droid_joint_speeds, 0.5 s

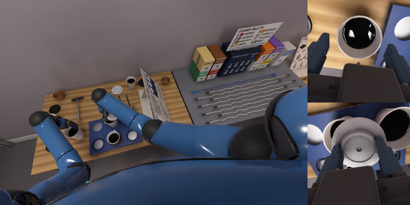R joints -41 34 60 -4 -91 41, 514 148 190, 8 -1 -100, 1 -100 1, 58. L joints 30 12 89 4 -93 -29, 487 432 166, 15 1 -99, 0 -100 -1, 94. Torso joints 845. Base. Head -14 60. Camera 95 -16 954, 48 -12 -87, -25 -97 0

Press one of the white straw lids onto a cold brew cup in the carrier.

[-0.03, 0.07, -0.21, 0.00, 0.13, 0.04, 0.45, 0.00, 0.00, -0.01, 0.00, 0.00, 0.00, 0.00, 0.000, 0.000, 0.000, 0.000, 0.00, 0.00]
